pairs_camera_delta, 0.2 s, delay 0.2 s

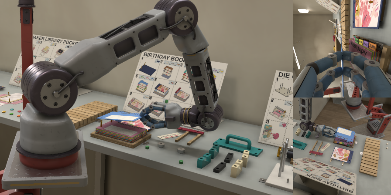R -4 66 1479, -89 0 46, 9 98 18, 0, tips 18 -4 146, 18 7 146, -18 7 146, -18 -5 145. Base. Camera 557, 6 -96 -27

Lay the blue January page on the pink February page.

position x=-2 y=+5 z=+1 rotation rx=-0.3 ry=+1.1 rz=-0.3 thumb thumb_x=+0 thumb_y=+30 thumb_z=-21 index index_x=+0 index_y=-42 index_z=-34 middle middle_x=+0 middle_y=-41 middle_z=-32 ring ring_x=+0 ring_y=+39 ring_z=-31 | base forward=+0 left=+0 turn_left=+0.0
